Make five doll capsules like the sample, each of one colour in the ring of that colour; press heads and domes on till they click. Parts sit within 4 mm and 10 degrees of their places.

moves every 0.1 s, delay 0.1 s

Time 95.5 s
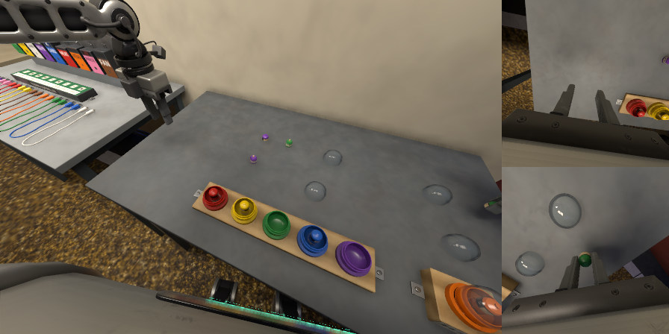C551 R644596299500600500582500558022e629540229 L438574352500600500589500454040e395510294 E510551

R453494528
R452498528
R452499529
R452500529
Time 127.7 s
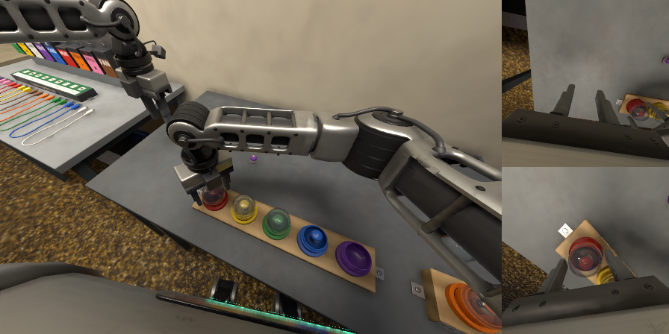C551 R475600307499600500582501558070e547546297 L438574352500600500589500454040e395510294 E510551

R525464496500504500500 L497549515500498500500e506525514
R539471492500505499504 L498550516501498500500e508524514
R549480490500507499500 L498543513e509518512
R553487489500507500500 L499531510500499500500e508514509
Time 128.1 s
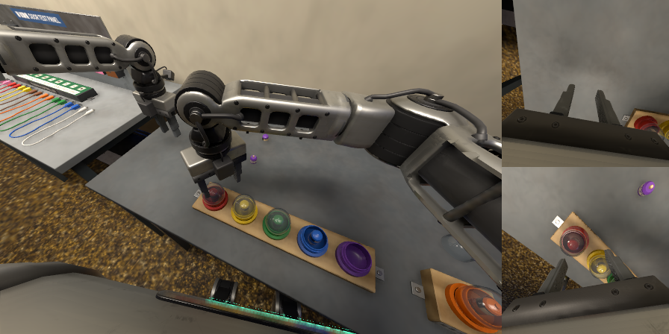C551 R486587305500600500585500553070e557540298 L437592358500600500590500456040e398518300 E510551

R554492489499508500500 L499516505e504507504
R554493489499508500500e554486486 L500505502e501503501
R555494489499508499500e554483482 Le499500499
R555493489500507499500
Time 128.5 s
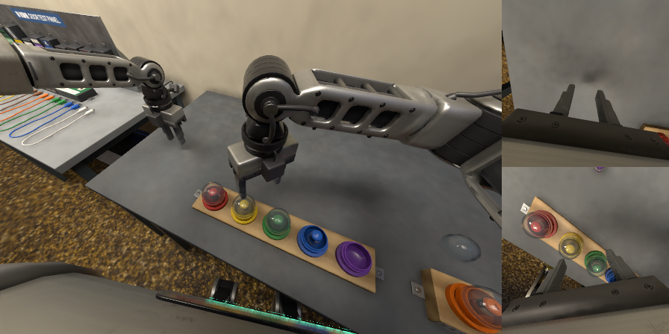C551 R508582300499600500590501543074e579538295 L436601360500600500590500457040e401522302 E510551

R554494489499507500500
R554494489499508500500 L500500500
R554494489499508499500
R554493489500508499500
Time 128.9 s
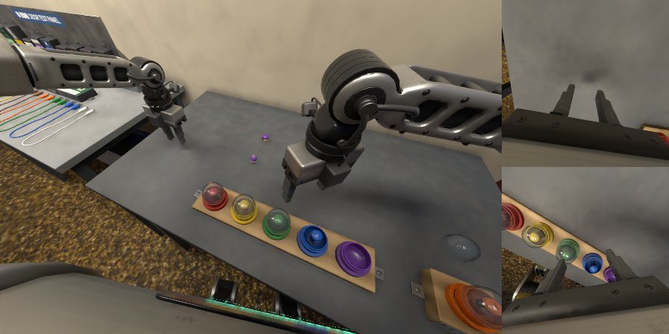C551 R534579295499600500595501532074e606535278 L436601360500600500590500457040e400522302 E510551

R554494489500508500500
R554494489500507500500
R554493489499507499500
R552493490499507499500
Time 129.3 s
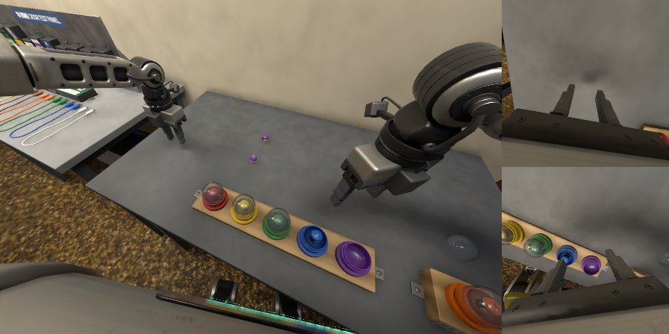C551 R554577291499600500597501522074e619534262 L436601360500600500590500457040e400522302 E510551

R543495492500506500500
R531497494500505500500
R516498497
hold
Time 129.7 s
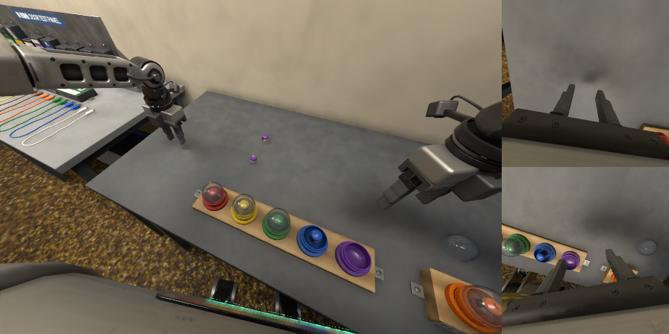C551 R572574288499600500599501513074e627533243 L436601360500600500590500457040e400522303 E510551

R500500500
hold
B500500499
B500500492
B500500480
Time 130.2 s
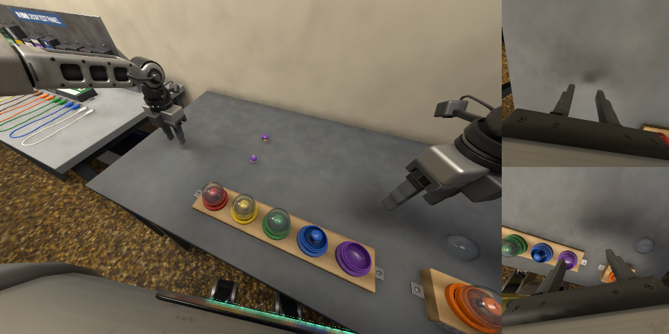C551 R573574287499600500599501513074e628533241 L436601360500600500590500457040e401522302 E510551

L501500500 B500500465
R501500499 B500500451
L502500500 B500500440
B500500433
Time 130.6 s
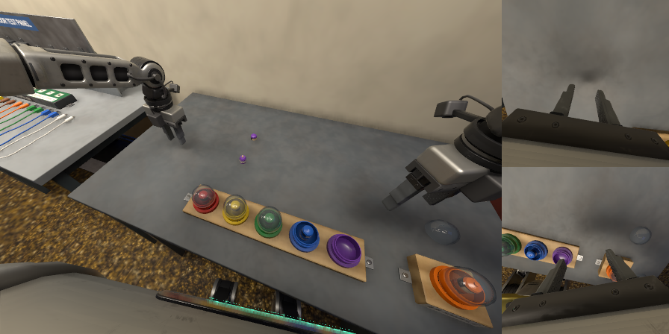C551 R573574287500600500599501513074e628533241 L436601360500600500590500457040e401522302 E510551

B500500428
L500500501 B500500425
B500500427
B500500432
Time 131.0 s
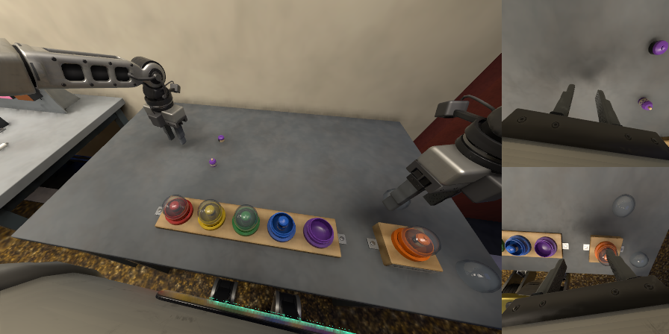C551 R573574287499600500599501513074e628533241 L437601361500600500590500457040e401522303 E510551

B500500439
R500500500 L499500499 B500500449
B500500462
B500500477
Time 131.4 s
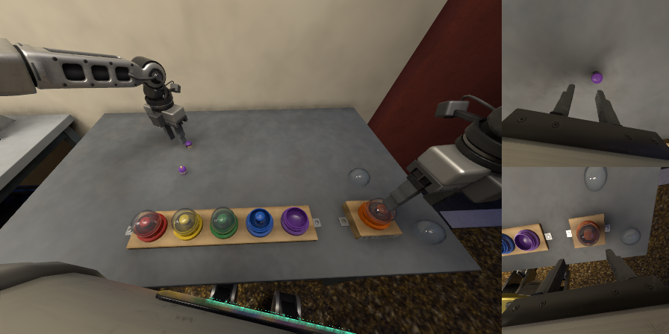C551 R573574287499600500599501513074e628533241 L437601360500600500590500457040e401522303 E510551

L498500500
R499500501
hold
hold
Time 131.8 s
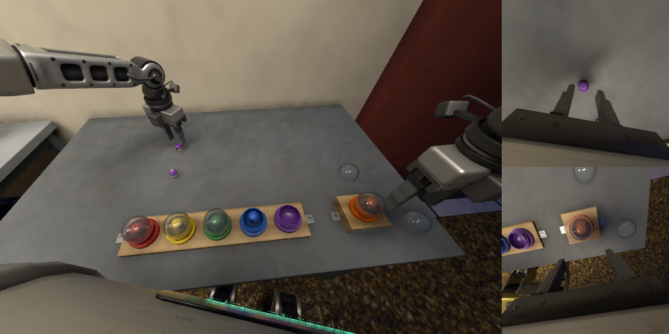C551 R573574287499600500599501513074e628533241 L436601360500600500590500457040e401522302 E510551

hold
L499513500
L497524499
L497522499
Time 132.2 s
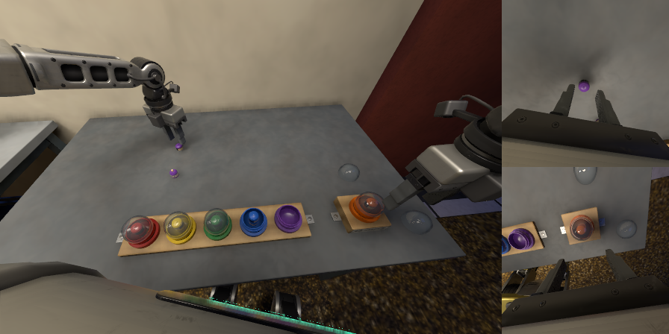C551 R573574287499600500599501513074e628533242 L436602361500600500590500457040e401523303 E510551

L499511500
L501504501
hold
hold
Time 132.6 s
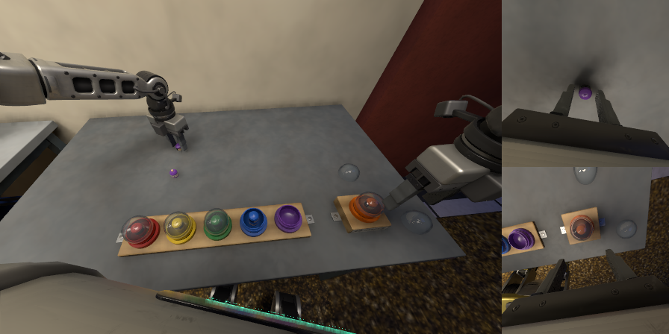C551 R573574287499600500599501513074e628533242 L436609360500600500590500457040e401526304 E510551

L499500499500500500460
hold
L500500500
hold
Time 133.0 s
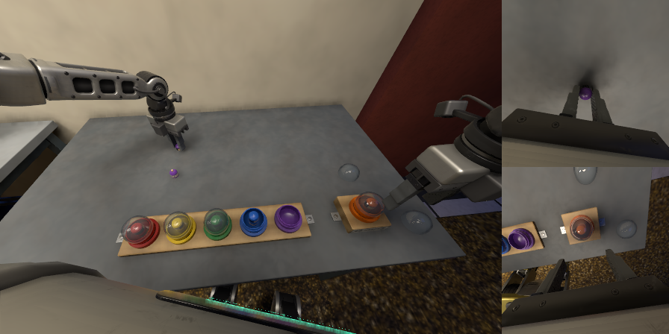C551 R573574287499600500599501513074e628533241 L435609360500600500590500457022e401526303 E510551

hold
hold
L501485493
L502471484
L504470470
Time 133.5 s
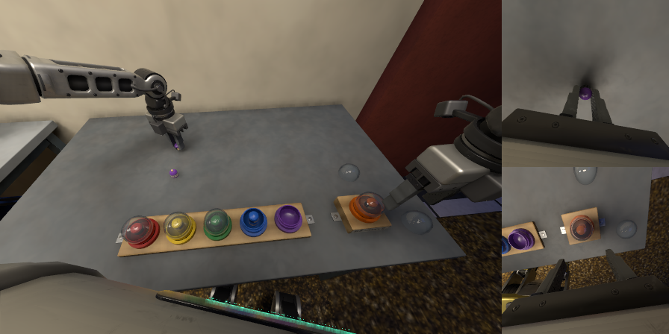C551 R573574287499600500599501513074e628533241 L436605358500600500590500457022e400525302 E510551

L506481456
L507490448
L507494448
L506497457
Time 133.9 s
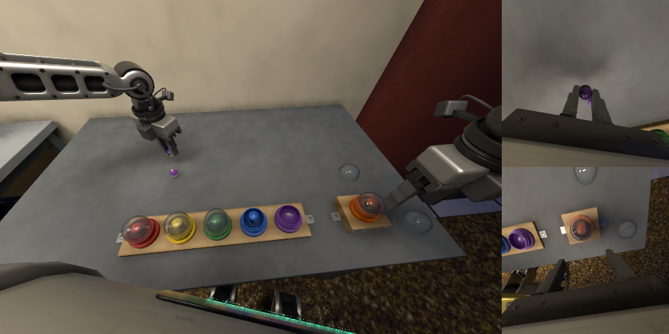C551 R573574287499600500599501513074e628533241 L438597340500600500590500457022e390521293 E510551

L505498469
L502499484
hold
L500501500
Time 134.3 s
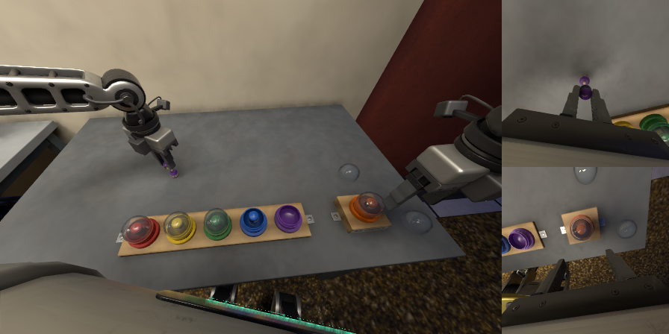C551 R573574287499600500599501513074e628533242 L440596329500600500590500457022e385522286 E510551

hold
hold
L500500500
L500502501
L499506503
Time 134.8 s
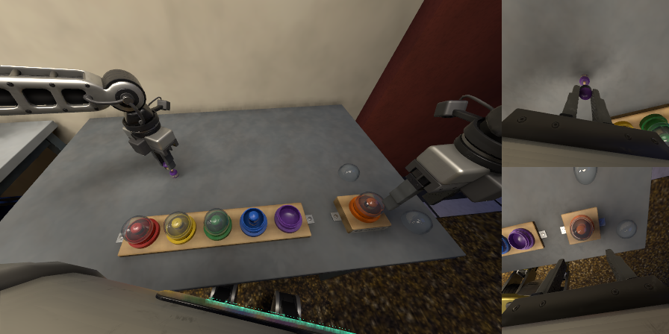C551 R573574287499600500599501513074e628533241 L440596329500600500590500457022e385522286 E510551

L499509503
L500510502
L500510501
L500509501
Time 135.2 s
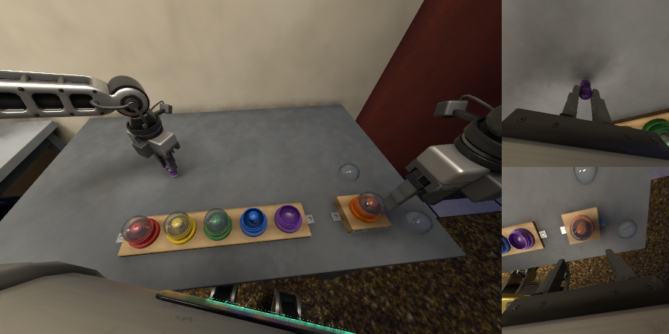C551 R573574287499600500599501513074e628533241 L440600330500600500590500457022e386523287 E510551

L500508500
L500509500
L500508500
hold
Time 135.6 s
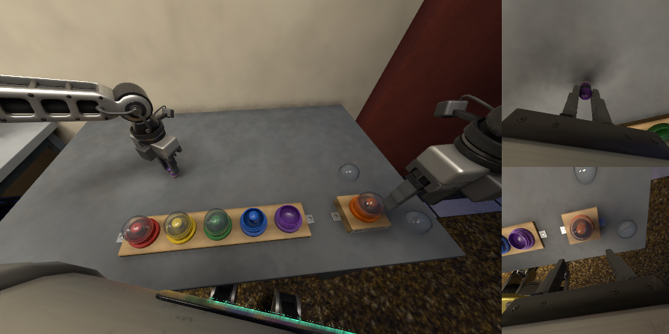C551 R573574287499600500599501513074e628533242 L440603330500600500590500457022e386524289 E510551

hold
L504488497
L511472494
L526465489
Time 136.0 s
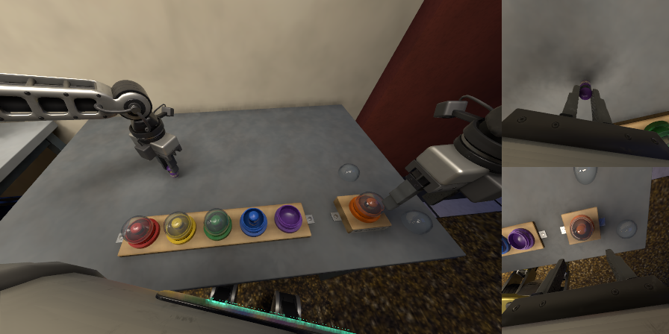C551 R573574287499600500599501513074e628533241 L441600329500600500590500457022e386523288 E510551

L540471482
L549481479500500500500
L552489477
L552494476e536485529
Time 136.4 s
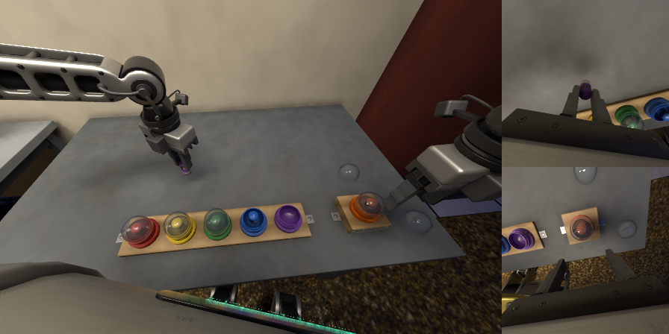C551 R573574287499600500599501513074e628533242 L461589321499600500590501457022e395517297 E510551

L553495477e541485529
L553495477e544486527
L553495476
L552495476
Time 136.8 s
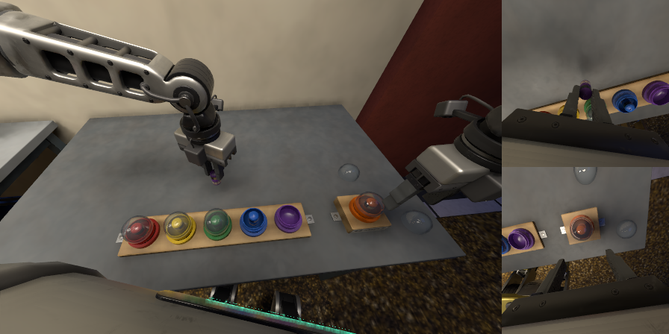C551 R573574287500600500599501513074e628533242 L480587312499600500590501457022e409512306 E510551

L552495477
L553496477
L553497477e558495509
L553501477e557497505
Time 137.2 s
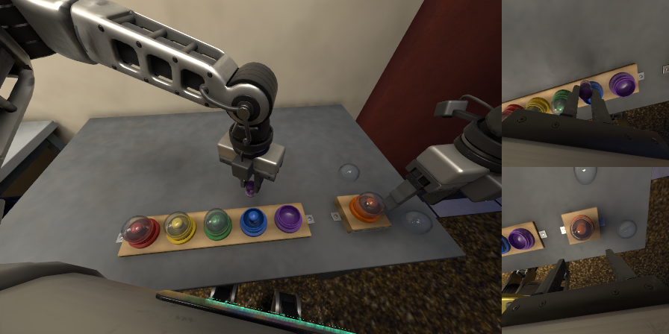C551 R573574287500600500599500513074e628533242 L503585302499600500590501457022e432509314 E510551

L550504478e555501501
L539510482e544506499
L526512488e531507498
L513509495
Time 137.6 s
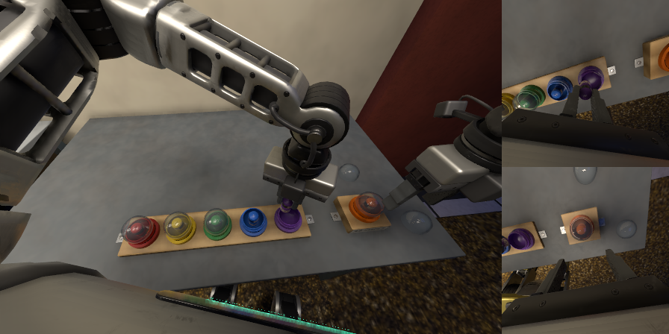C551 R573574287499600500599501513074e628533242 L522588293499600500590501457022e458510314 E510551

L504503499
hold
hold
hold
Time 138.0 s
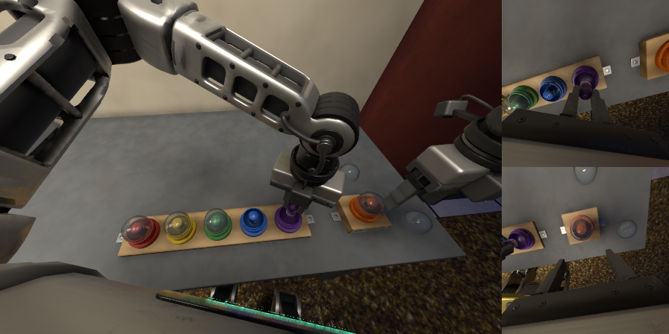C551 R573574287499600500599501513074e628533241 L524589293500600500590500457022e459511314 E510551

hold
L500513500
L500524500
L500523499
L500514500
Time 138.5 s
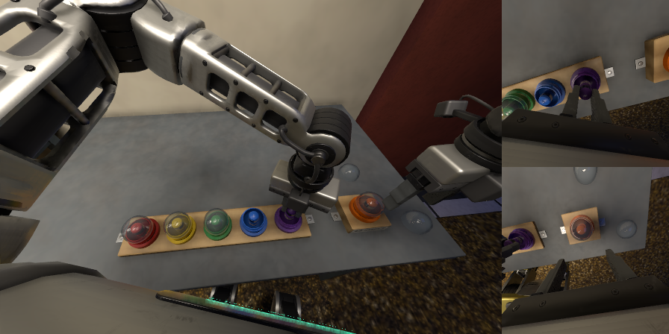C551 R573574287499600500599501513074e628533241 L523596292500600500590500457022e460515315 E510551

L500508500
L500505500
hold
hold
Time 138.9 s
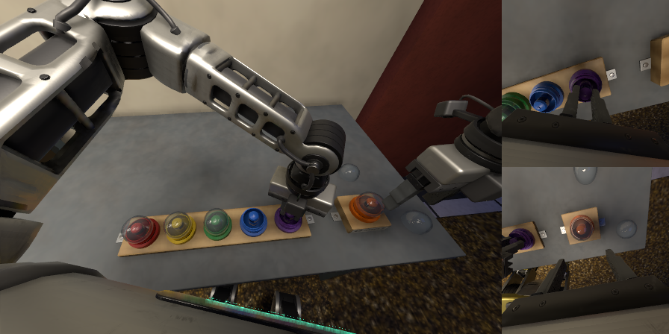C551 R573574287499600500599501513074e628533241 L523599292500600500590500457022e461516315 E510551

hold
L500500500500500500510
L500500500500500500504
L500500500500500500512
hold
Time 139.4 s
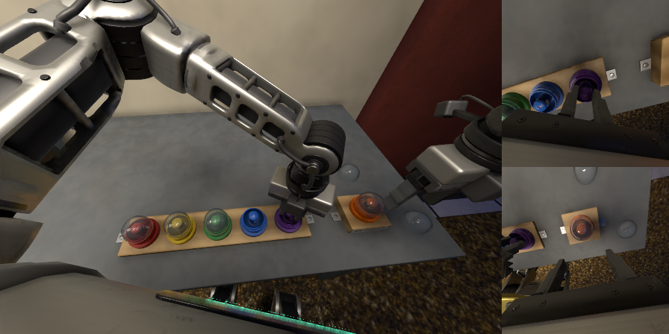C551 R573574287499600500599501513074e628533241 L523599293500600500590500457034e461516315 E510551

hold
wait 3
R513509502 L497484503
R526517504500501500500 L494469507
R534523504500502500500 L485465516
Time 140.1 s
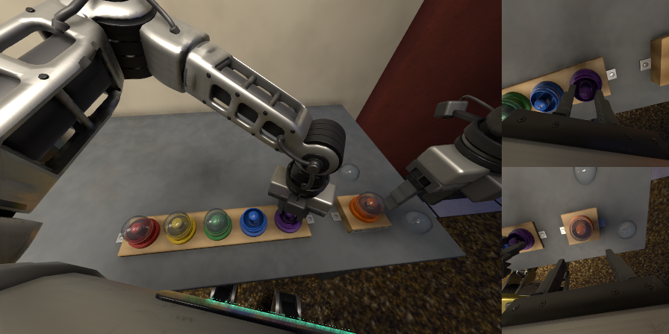C551 R575575288500600500599500513074e628533240 L523596293500600500590500457036e460515315 E510551

R536524505 L476470526500500500540
R537526505500501500500 L470478534500501500540
R537526505500501499500 L468485537500501500533
R537527505500502499500 L467490537
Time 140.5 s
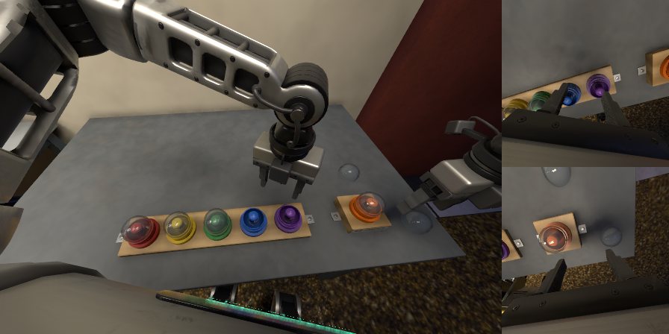C551 R590586290499600500599501511074e630534229 L514583303500600500590500457076e446509315 E510551

R535526505 L466491538500501501500
R528523504 L466492538
R519518503501501500500 L466493538
R510510502 L466493538500501500500
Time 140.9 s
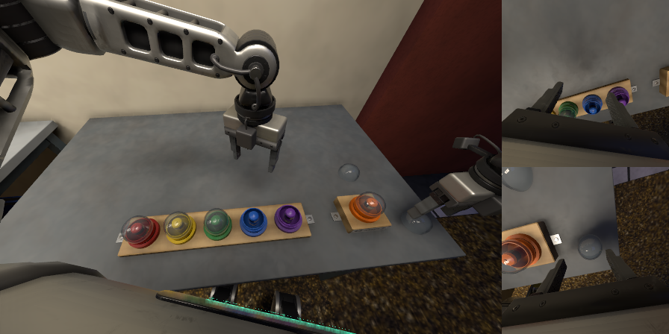C551 R605598292500600499600500509074e630535224 L498579321500600500590500456080e426510313 E510551

L467493538e476500492
L467492538
L468492537
L473494531
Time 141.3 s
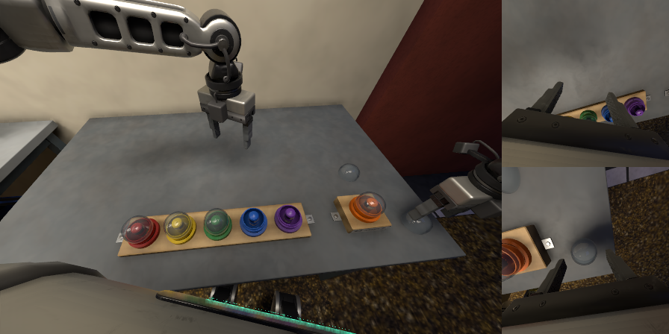C551 R607599292500600500600500508074e630535224 L486576335500600500589500455080e419511310 E510551

L480496522500501500500
L490498511
hold
hold
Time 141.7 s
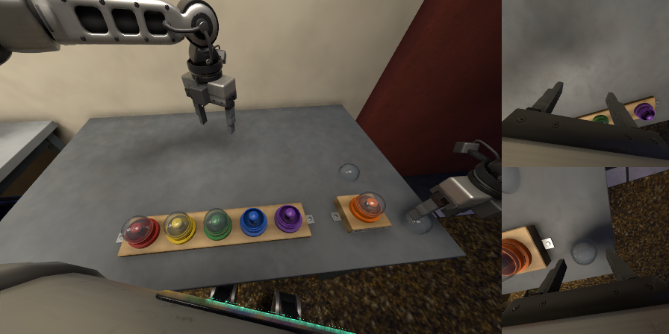C551 R607599292500600500600500508074e630535224 L477574345501600499589499454080e415512309 E510551

hold
hold
R498518498
R497533497
R498529498
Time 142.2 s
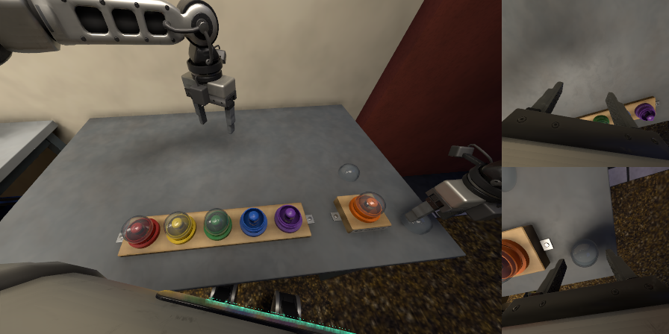C551 R606604292500600500600500508074e630535224 L477574345500600500589499454080e415512309 E510551

R500514500
R500505500
hold
hold
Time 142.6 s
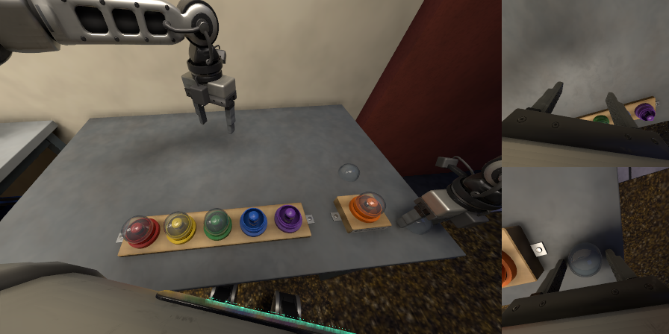C551 R606610291500600500600500508074e629537225 L477574345500600500589499454080e415512309 E510551

R500500500500500500476
hold
hold
hold
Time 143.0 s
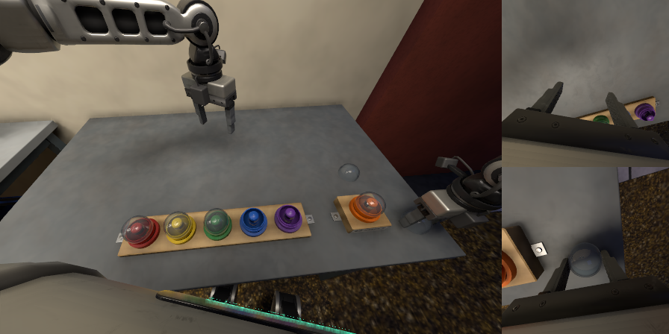C551 R606610291500600500600500508056e629537225 L477574345500600500589499454080e415512309 E510551

hold
hold
R499481500500500500495
R497461500500499500500
R490449500500498500500
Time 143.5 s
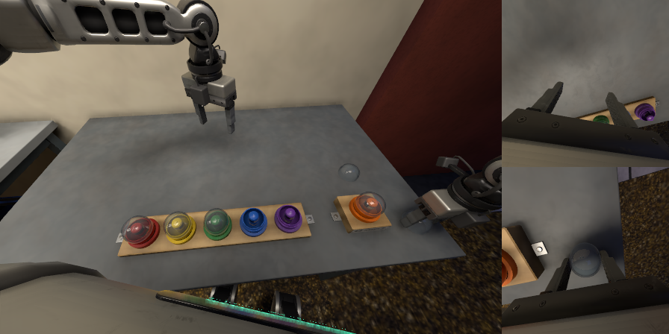C551 R606607291500600500600500508054e629537225 L477574345500600500589499454080e415512309 E510551

R481450499499497500500
R468457499499496500500
R457468498500494500500e500496522
R448483498500493500500e498500529
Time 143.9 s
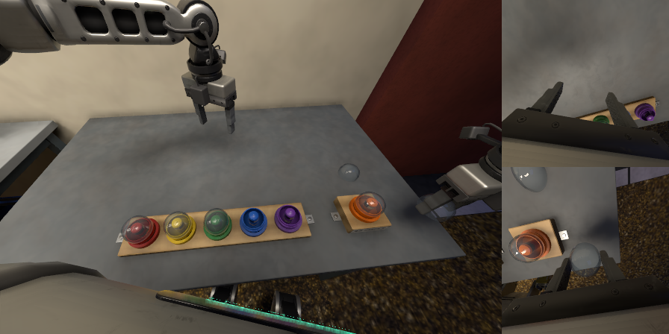C551 R598587291500600500599500512053e630534226 L477574345500600500589500454080e415512309 E510551

R444494498499492500500e496503538
R442502498499492500500e491507546
R442503499500492501500
R442504498500492501500
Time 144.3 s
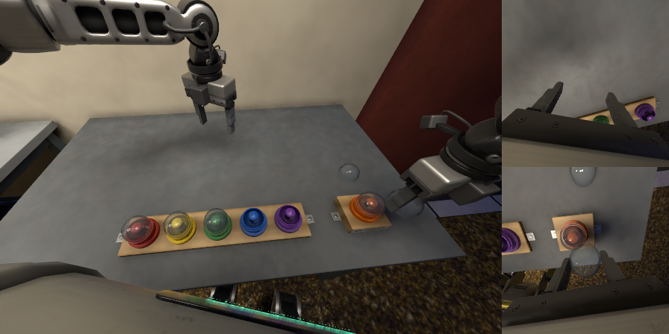C551 R575582290501600500597499523053e628535242 L477574345500600500589500454080e415512309 E510551

R443503498500492501500
R442504498500492500500
R442505499500492500500
R443508499500492501500
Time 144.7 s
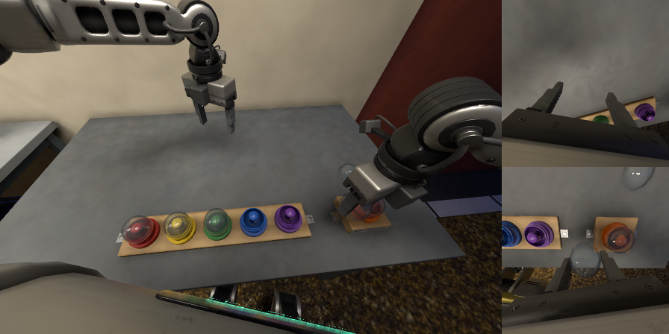C551 R551584289500600500594500535053e617539265 L477574345500600500589500454080e415512309 E510551

R446512498500492501500e458508542
R458515498500494501500e464507530
R472515499500496500500
R486510500
